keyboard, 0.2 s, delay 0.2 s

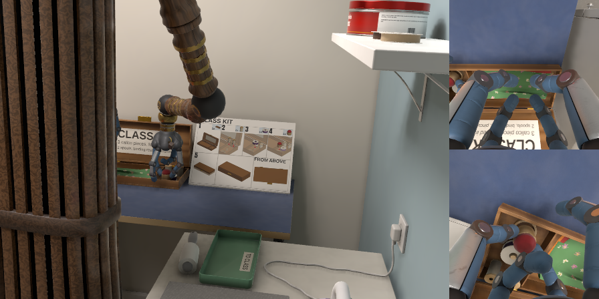R -210 618 1939, 0 100 0, -86 0 51, 34, tips 0 -25 179, 80 0 179, 0 28 181, 26 0 113. L -460 494 1906, 3 99 13, -80 10 -58, 34, tips 0 27 179, 27 0 179, 0 -27 179, -27 0 179. Base. Camera 673, 1 25 97, 100 -4 0

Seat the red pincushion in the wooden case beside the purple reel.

R> f8 x14 L> x1
